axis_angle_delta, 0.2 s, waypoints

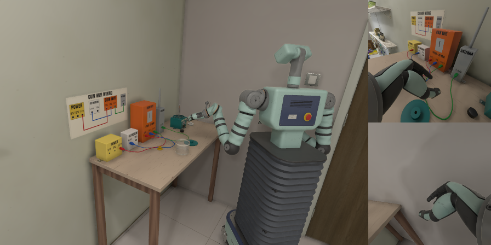R 362 -61 141, 56 66 -50, 77 -64 0, 17, tips 13 19 104, 13 60 105, 5 37 63. L 345 503 163, 70 32 -64, 42 -91 0, 17, tips 13 -19 104, 13 -60 105, 6 -37 62. Base. Camera -1026 854 641, 92 -21 -33, -20 -98 7

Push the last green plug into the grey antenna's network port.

right position: 0.0 0.0 0.0; gripper: 1.6; thumb: 0.0 0.0 0.0; index: 0.0 0.0 0.0; middle: 0.0 0.0 0.0
left position: 0.0 0.1 0.0; gripper: 1.7; thumb: 0.0 0.0 0.0; index: 0.0 -0.1 -0.1; middle: 0.0 0.0 0.0
base: 0.0 0.0 0.0
